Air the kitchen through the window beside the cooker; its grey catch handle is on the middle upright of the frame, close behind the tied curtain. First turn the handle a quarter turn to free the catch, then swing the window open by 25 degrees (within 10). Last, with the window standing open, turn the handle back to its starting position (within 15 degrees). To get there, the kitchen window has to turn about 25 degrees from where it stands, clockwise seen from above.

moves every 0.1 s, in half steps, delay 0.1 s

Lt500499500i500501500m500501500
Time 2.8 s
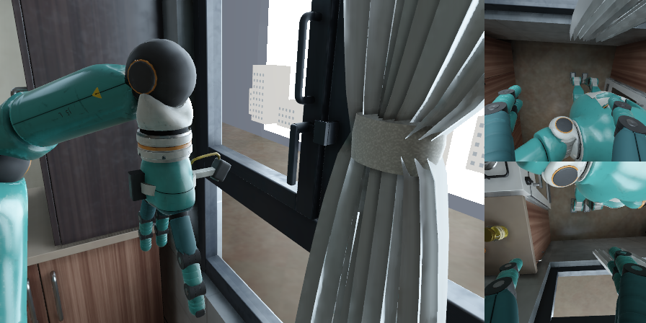C518 R538566232500600500446500584126t500425646i512574647m488574647e524535165 L476565336500600499553499415126t500575645i512426647m488426647e410538357

L504498506501500496500t500491500i500509500m500509500
L510494516505500491500t500488500i500512500m500512500
L518486534509500484500t500489500i500511500m500511500
L530480550516500478500t500492500i500511500m500511500
L535476560520500471500t500493500i500511500m500511500
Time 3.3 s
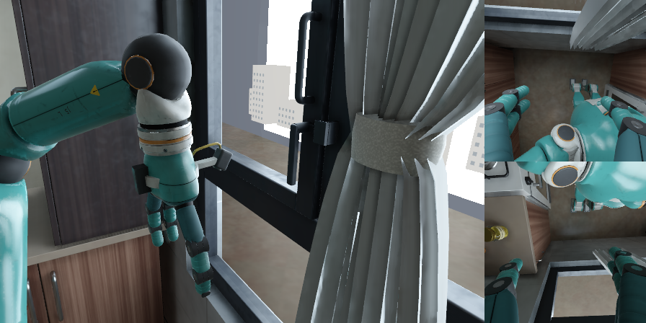C518 R538566232500600500446499584126t500425646i512574647m488574647e524535165 L479563341509600504553499415107t500563646i512439647m488439647e410539358

L538476563521500469500t500494500i500511500m500511500
L537476565519500468500t500494500i500511500m500511500
L539476566521500467500t500494500i500511500m500511500
L539476566521500467500t500493500i500511500m500511500
L538476563521500467500t500492500i500511500m500511500
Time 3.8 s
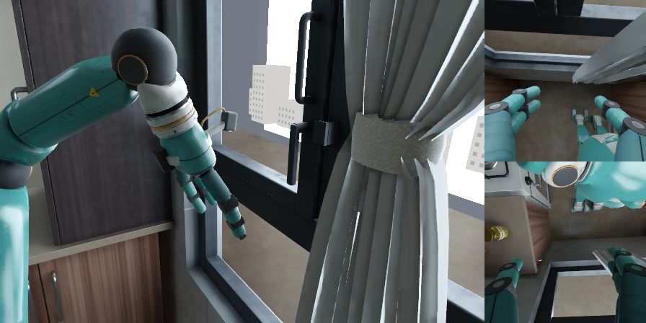C518 R538566233500600500446499584126t500425646i512574647m488574647e524535165 L490557359537590523553500415080t500553646i512456647m488456647e407543361

L538476563521500467500t500491500i500512500m500512500
L539478566521500469500t500491500i500506500m500506500
L539478566521500469500t500491500i500505500m500505500
L540478564520500466500t500490500i500504500m500504500
L537478561519500468500t500500499i500502499m500502499
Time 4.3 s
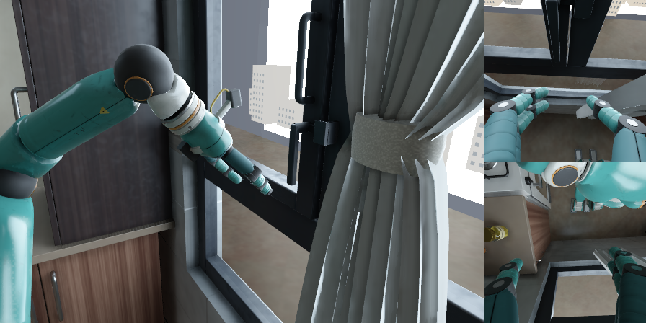C518 R538566232500600501446499584126t500425646i512574647m488574647e524535165 L501550377561570538553500415056t500540646i512467647m488467647e405550367

L534480558518500472500t500491498i500510498m500510498
L527486545516500478500t500495500i500501500m500501500
L518492527511500485500t500495500
L508494513505498491500t500496500i500501500m500501500
Lt500498500i500499500m500499500
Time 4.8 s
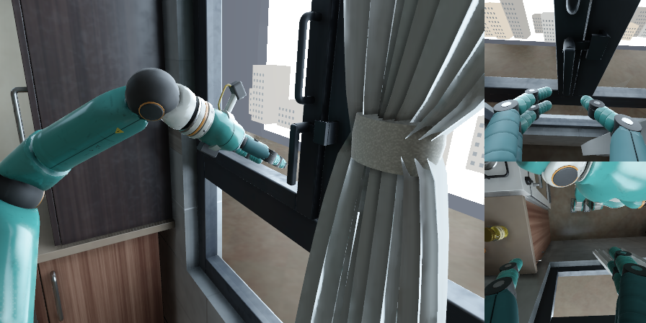C518 R538566233500600500446499584126t500425646i512574647m488574647e524535165 L509545389573551546553500415044t500532645i512471647m488471647e404556372

Lt500499500i500499500m500499500
hold
Li500501500m500501500
L507504504t500495500i500505500m500505500
L518512510
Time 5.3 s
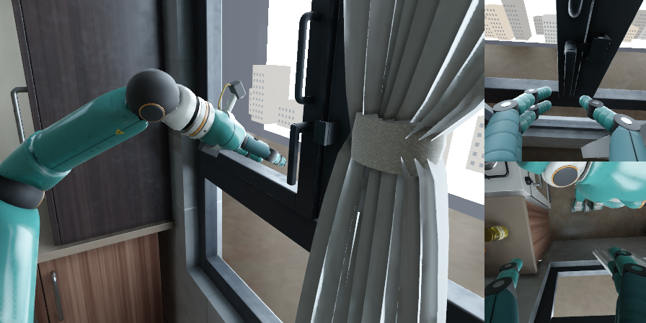C518 R538566232500600500446500584126t500425646i512574647m488574647e524535165 L509545390573550546554500416042t500530645i512472646m488472646e404557372

L528518516i500504500m500504500
L538522519500502500500t500497500
L540524520t500489497i500509498m500509498
L534524518t500498500i500501500m500501500
L525516513t500491497i500507498m500507498
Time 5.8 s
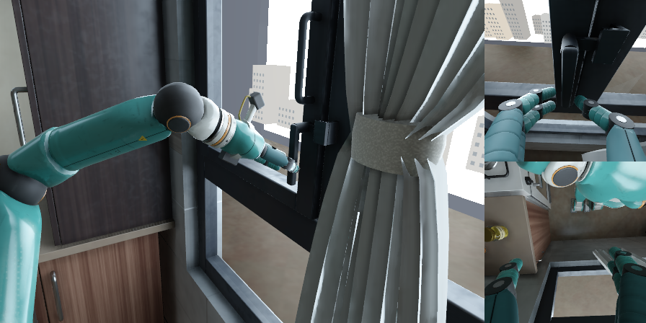C518 R538566232500600500446500584126t500425646i512574647m488574647e524535165 L518551394573550546553500415024t500520644i512480646m488480646e407553370

L516510508t500500502i500502501m500502501
L509506505t500498501i500503501m500503501
Lt500499502i500502501m500502501
Lt500496501i500504501m500504501
Lt500496500i500504500m500504500
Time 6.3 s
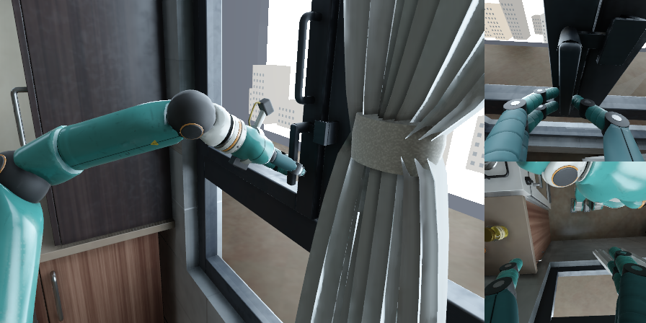C518 R538566232500600500446500584126t500425646i512574647m488574647e524535165 L521553396573550546553500415017t500517645i512483646m488483646e409551370

Lt500500499i500505500m500505500
Lt500501500i500505500m500501500
L499500504505500504500i500505500
L496498507514500509500i500506500
L492498510523500514500i500506500
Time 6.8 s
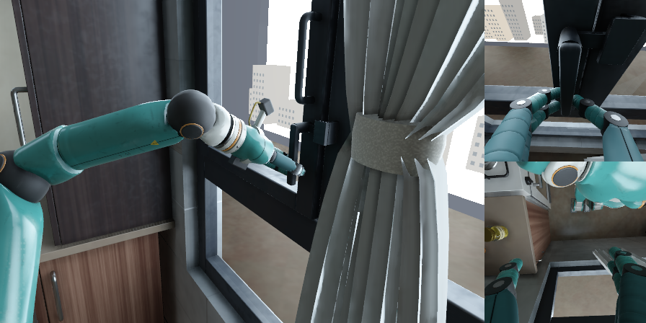C518 R538566233500600500446500584126t500425646i512574647m488574647e524535165 L521552397572550547553503415014t500518646i512489647m488486647e409551369

L491498516528500518500t500493497i500504498m500505498
L489496520532500519500t500480491i500512493m500514494e505496497
L487494519534500520500t500470484i500520488m500522490
L488492517534500520500t500468482i500523487m500522489
L489490515533500521500
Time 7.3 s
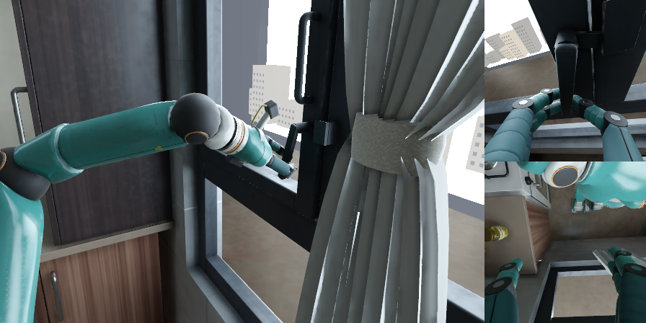C518 R538566233500600500446499584126t500425646i512574647m488574647e524536165 L518552401564547561549535420008t500516645i512493646m488489645e410550368

L489488515535500520500t500470483
L489486515535500520500m500523489
L489484513534500520500
L490480511534498520500
L492480510534498520500
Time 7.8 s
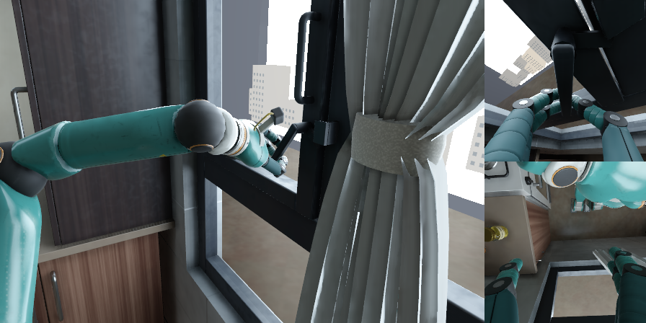C518 R538566233500600500446500584126t500425646i512574647m488574647e524536165 L515548406556538574539567437007t500515645i512493646m488489645e410547366

L493478508535500520500
L494478504536502518500
L495478503534502518500
L497476501534500520500
L498474499535500520500
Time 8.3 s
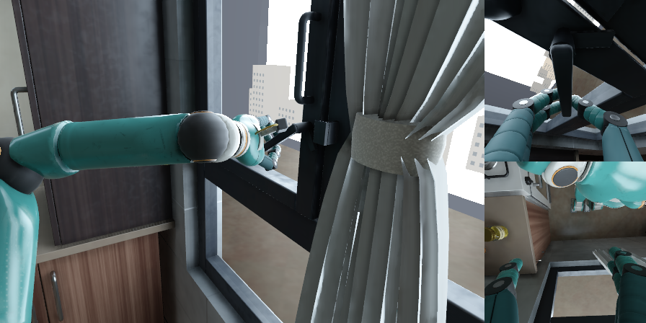C518 R538566233500600500446500584126t500425646i512574647m488574647e524536165 L513544410549523584524589461007t500515644i512493646m488489645e410545364

L499474497535502520500
L501474496535502520500e499500502
L503474492536502518500e499500502
L503474491534502518500
L506478489530502516500
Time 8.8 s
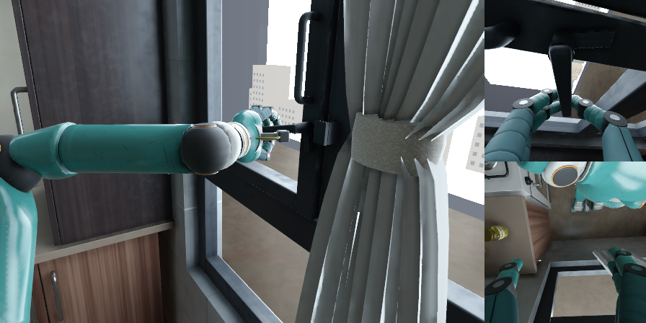C518 R537566233500600500446500584126t500425646i512574647m488574647e524535165 L511537412546505589505600491007t500515644i512493646m488489645e411544363

L506482487523504514500
L499488483514506509500
L490492478508508503500
L472496472503512499500
L453496465499516497500
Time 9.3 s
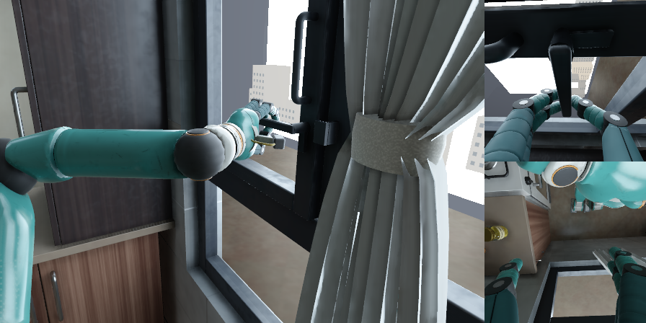C518 R538566233500600500446500584126t500425646i512574647m488574647e524535165 L509534412548497588496600506007t500515644i512492646m488489646e408545364

L445496463499518497500
L449496464501518498500e511658588
L453498470499518497500e533650572
L453500472499518497500t500471484m500524488
L442500470499518497500
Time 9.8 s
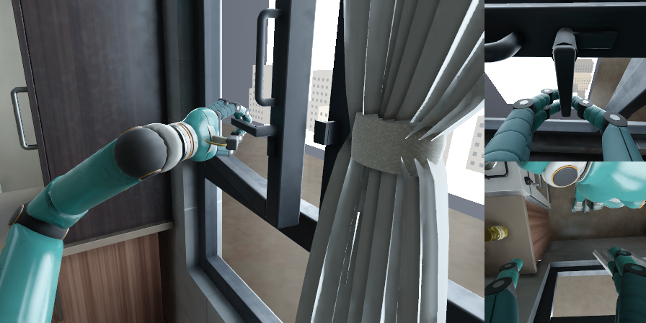C518 R538566233500600500446500584126t500425646i512574647m488574647e524536165 L495534406561498579498600504007t500515644i512493646m488489646e406579383

L421500472499522497500
L404502472497526497500
L404502477496526499500
L421502484498522499500
L447502489498516499500
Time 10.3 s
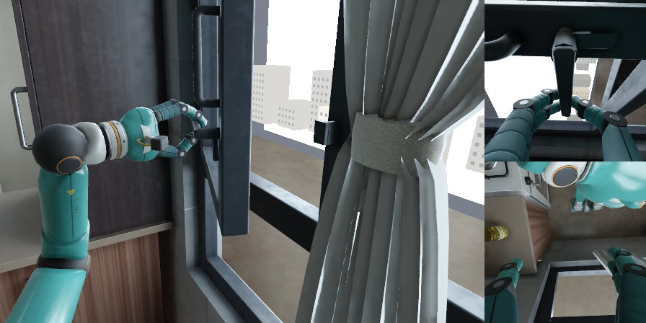C518 R537566233500600500446500584126t500425646i512574647m488574647e524535165 L474535401576499565499600503007t500515644i512493646m488489646e411603387

L472502491496510499500
L490506492488506498500
L499512491478504497500e488492498
L501516490468502494500e478486495
L501520490462502494500
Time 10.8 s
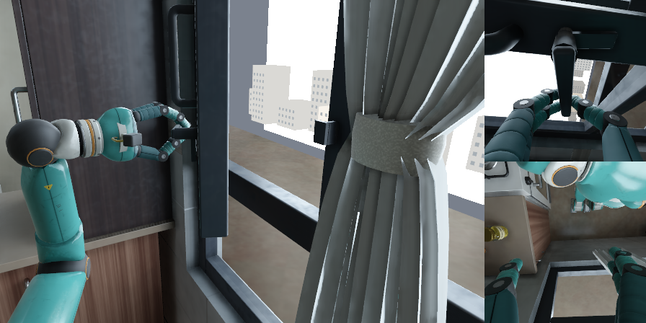C518 R538566233500600500446500584126t500425646i512574647m488574647e524535165 L468537400580505560501600491007t500515644i512493646m488489646e411606386

L502520488460502493500
L503522486460502493500m500525487e480488496
L501520485460502493500e477482492
L501518485460502495500
L501518484458502492500e487486496
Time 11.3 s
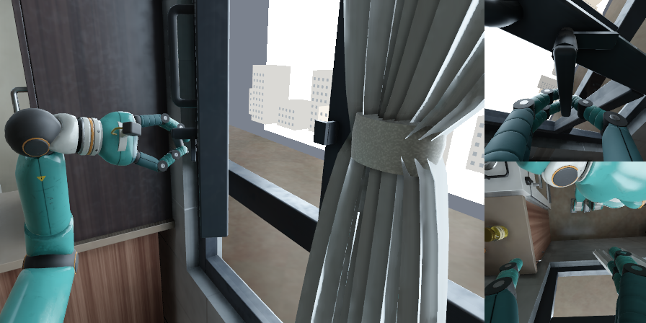C518 R538566233500600500446500584126t500425646i512574647m488574647e524535165 L468543398580522556505590457007t500515644i512493646m488489646e406601385

L504518482458502492500e479488493
L504516482460500493500
L502514482460500493500
L503514480458502492500
L503512480460502493500e487494496
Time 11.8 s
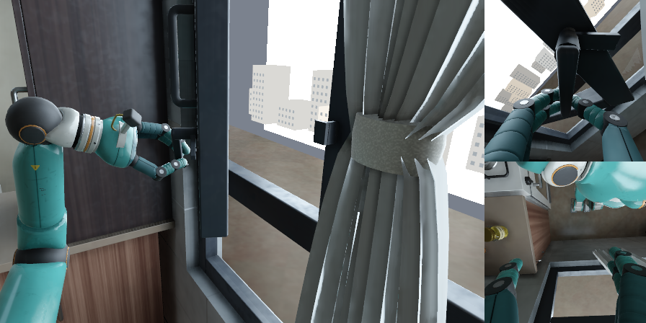C518 R538566233500600500446500584126t500425646i512574647m488574647e524535165 L469548394582537545509568427007t500515644i512493646m488489646e403598384

L503510480460500493500e481492494
L503508480460500493500e489494496
Re498496499 L503506480460500493500
L503506480460500493500t500472485i500520489m500525486
L503506478460500493500
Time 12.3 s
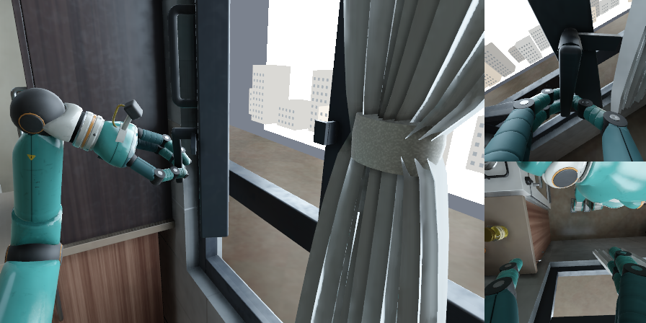C518 R537565233500600500446500584126t500425646i512574647m488574647e524536165 L469551389584547529511537408007t500515645i512494646m488489646e400596383

L503504478460500493500t500481491i500513493m500518492
L503502478460500493500t500495499i500503499m500505499
L503500480464500494500t500501500i500499500m500499500
L501500484472498497500t500502500i500498500m500498500
L501500490482498498500t500503499i500497499m500497500
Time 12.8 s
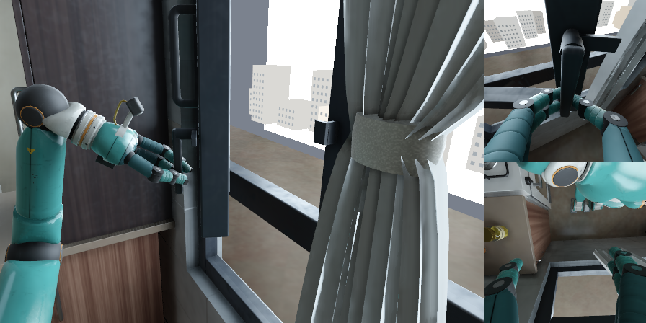C518 R538566233500600500446500584126t500425646i512574647m488574647e524536165 L470552383586550512512503401011t500517645i512492647m488486646e400596383

Lt500505500i500494499m500496500
Lt500507500i500485499m500492500
Lt500504501i500484500m500492500
Lt500502500i500490500m500495500
L498498499498500499500t500505500i500493500m500495500
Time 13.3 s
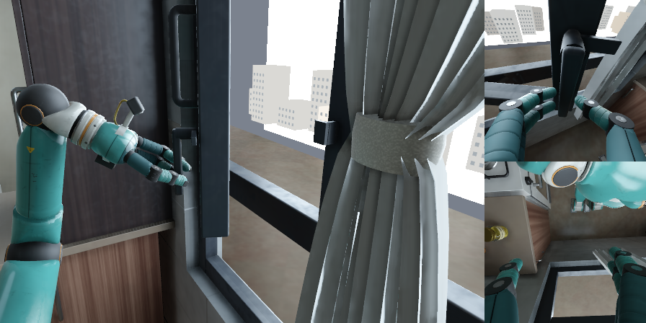C518 R538566232500600500446499584126t500425646i512574647m488574647e524536165 L470552382586550509513497401029t500523645i512477646m488477646e400595383

L490494499t500513500i500489500m500488500
L475486498t500519500i500484500m500482500
L455476496
L439466494i500492500e486474491
L429458493t500503500e484468491
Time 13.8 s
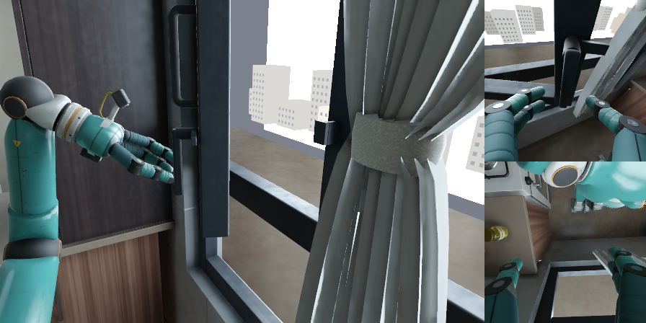C518 R538566233500600500446499584126t500425646i512574647m488574647e524536165 L463548381586550509513496401064t500541645i512461646m488460646e400594383

L431458492e485462489
L446468492e483470488
L465482497e479482487
L484488499e484490491
hold
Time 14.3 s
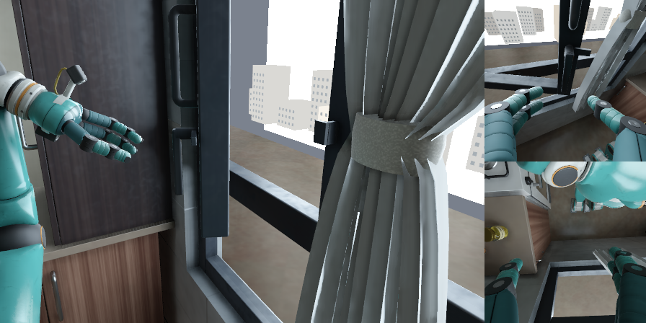C518 R538566232500600500446499584126t500425646i512574647m488574647e524535165 L449540379586550509512496401067t500543645i512459646m488458646e395586380

hold
hold
hold
hold
hold
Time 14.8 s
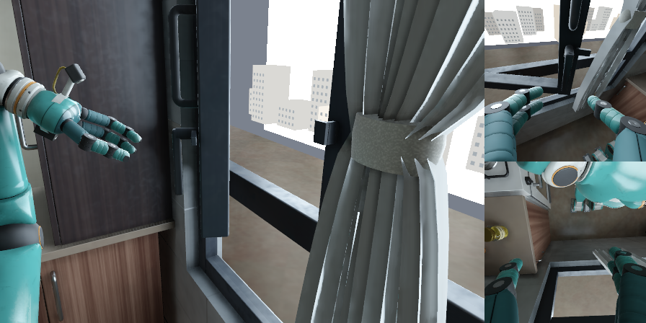C518 R538566232500600500446499584126t500425646i512574647m488574647e524535165 L449540379586550509512496401067t500543645i512459646m488458646e395586379

hold
hold
hold
hold
hold
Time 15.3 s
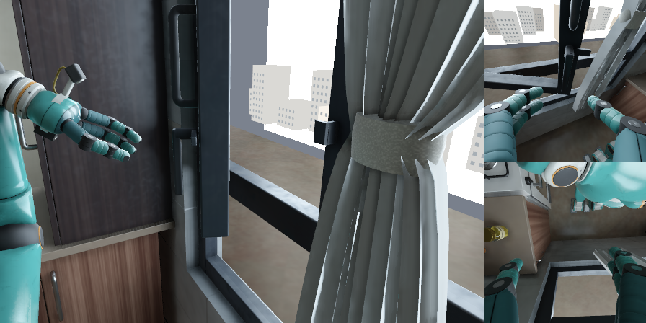C518 R538566232500600500446500584126t500425646i512574647m488574647e524535165 L449540379586550509512496401067t500543645i512459646m488458646e395586379

hold
hold
hold
hold
hold
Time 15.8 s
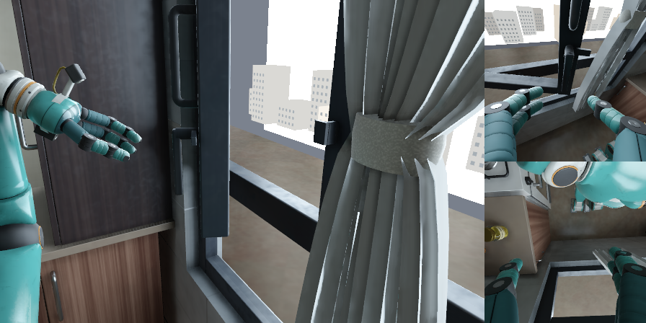C518 R538566232500600500446500584126t500425646i512574647m488574647e524535165 L449540379586550509512496401067t500543645i512459646m488458646e395586379

done
